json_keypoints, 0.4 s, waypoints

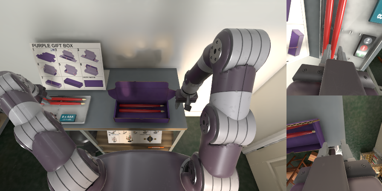R 401 -203 117, 0 1 -100, 0 -100 -1, 40. L 475 577 57, 20 0 -98, -98 2 -20, 22. Base. Head 0 55. Camera 15 1 771, 57 0 -82, 0 -100 0
{"right": {"points": [400.7, -204.5, 236.9, 401.2, -173.3, 117.2, 401.3, -233.5, 116.6]}, "left": {"points": [451.5, 577.1, 174.5, 454.4, 577.5, 52.7, 495.7, 576.8, 60.9]}, "base": [0.0, 0.0, 0.000], "head": [0.001, 0.960]}

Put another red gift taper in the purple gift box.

{"right": {"points": [400.8, -203.4, 237.1, 401.2, -172.1, 117.3, 401.4, -232.8, 116.9]}, "left": {"points": [458.9, 578.8, 139.0, 461.9, 579.4, 17.2, 503.2, 578.7, 25.5]}, "base": [0.1, -0.1, 0.000], "head": [0.001, 0.962]}
